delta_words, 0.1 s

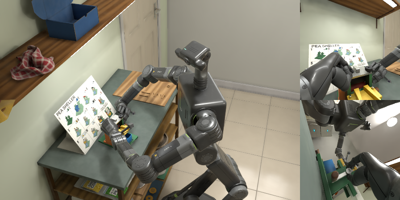R -215 1295 1546, -26 18 -95, 58 -75 -30, 11, tips 10 36 123, 23 61 126, 10 63 126, -10 43 56, -22 41 51. L -258 1227 1452, 1 57 82, 70 58 -41, 0, tips 21 -44 80, 17 -48 125, 6 -44 74, -10 -40 66, -22 -39 59. Base. Camera 1382, -2 59 80, 100 3 0

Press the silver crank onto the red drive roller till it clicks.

R down 1 near 1 tipaway 0 close 11t503510497i500494498m498494498r500500500l500500500 L left 3 up 6 near 6 tipaway 0t500500500i500502499m500500500r500500501l500500500 B500500500
